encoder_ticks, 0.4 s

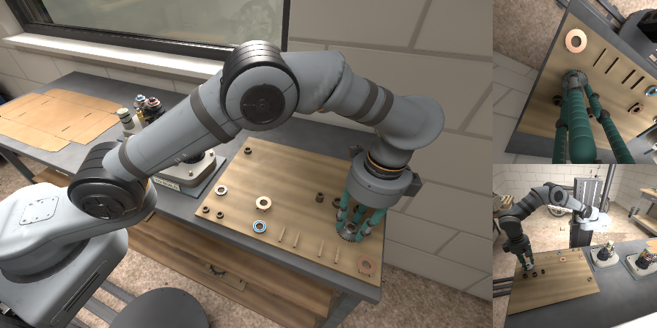R joints 46 14 52 65 -21 75 25, 398 -521 39, 0 1 -100, -96 28 1, 41. Torso joints 721. Base. Camera 26 -444 557, 63 33 -70, 43 -90 -4
2574,2212,2636,2792,1810,2898,2327,41,721,0,0,2048

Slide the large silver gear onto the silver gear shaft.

2572,2214,2640,2796,1813,2888,2330,41,721,0,0,2048
